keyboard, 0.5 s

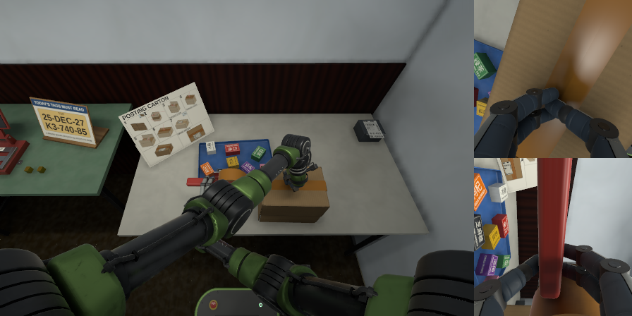R -105 816 453, 14 -6 99, -20 -98 -3, 16, tips 0 -19 146, 12 16 148, -12 13 144. L 216 811 444, 1 96 26, 32 25 -91, 0, tips 0 0 142, 12 -2 145, -12 -1 144. Base. Head 0 55. Camera 1019, 0 82 57, 100 0 0

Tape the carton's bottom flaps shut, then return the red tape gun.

R> d1 x15 thumb 0 1 -1 L> thumb 0 19 10 index 0 -15 8 middle 0 -16 8
